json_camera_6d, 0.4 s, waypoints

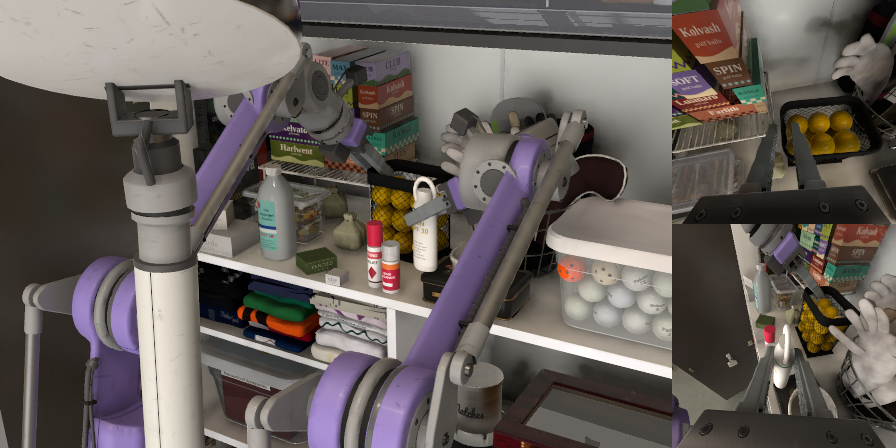R 120 -12 1171, -46 26 85, 82 -24 52, 26. L 67 -86 1357, 50 41 76, 77 20 -61, 20. Camera 1779, -4 -93 -36
{"right": {"position": [0.120, -0.012, 1.171], "rotation": [-0.339, -0.935, 0.107, 0.820, -0.238, 0.520], "gripper": 0.026}, "left": {"position": [0.067, -0.086, 1.357], "rotation": [0.403, -0.888, 0.221, 0.770, 0.198, -0.607], "gripper": 0.020}}

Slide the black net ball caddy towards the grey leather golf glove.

{"right": {"position": [0.107, -0.027, 1.214], "rotation": [-0.339, -0.935, 0.107, 0.820, -0.238, 0.521], "gripper": 0.024}, "left": {"position": [0.067, -0.086, 1.357], "rotation": [0.403, -0.889, 0.219, 0.770, 0.199, -0.606], "gripper": 0.020}}
